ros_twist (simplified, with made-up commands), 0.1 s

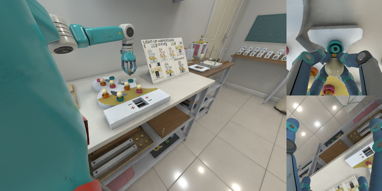R 351 47 383, 0 0 -100, 0 100 0, 126, tips 0 -73 123, 72 0 123, 0 72 123, -72 0 123. L 426 579 97, 0 1 -100, 77 64 0, 13, tips 0 13 121, 13 0 121, 0 -14 121, -14 0 121. Base. Head 52 34. Camera 131 69 319, 51 65 -57, 78 -62 0

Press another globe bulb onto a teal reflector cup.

right_twist: {linear: {x: 0.000, y: 0.000, z: 0.000}, angular: {x: 0.00, y: 0.00, z: 0.00}}
right_gripper: {position: 0.126}
right_thumb: {thumb_x: 0.000, thumb_y: 0.000, thumb_z: 0.000}
right_index: {index_x: 0.000, index_y: 0.000, index_z: 0.000}
right_middle: {middle_x: 0.000, middle_y: 0.000, middle_z: 0.000}
right_ring: {ring_x: 0.000, ring_y: 0.000, ring_z: 0.000}
left_twist: {linear: {x: 0.000, y: 0.000, z: 0.000}, angular: {x: 0.00, y: 0.00, z: 0.00}}
left_gripper: {position: 0.000}
left_thumb: {thumb_x: 0.000, thumb_y: 0.000, thumb_z: 0.000}
left_index: {index_x: 0.000, index_y: 0.000, index_z: 0.000}
left_middle: {middle_x: 0.000, middle_y: 0.000, middle_z: 0.000}
left_ring: {ring_x: 0.000, ring_y: 0.000, ring_z: 0.000}
cmd_vel: {linear: {x: 0.000, y: 0.000}, angular: {z: 0.00}}
head: {pan: 0.00, tilt: 0.00}
